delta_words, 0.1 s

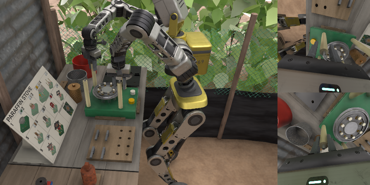R -257 762 1237, 0 100 0, 77 0 -64, 22. L -93 758 1049, 1 100 0, -99 1 11, 37. Base. Camera 947, 0 60 80, 100 0 0

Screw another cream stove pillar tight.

R right 0 close 6 L down 4 tipaway 0
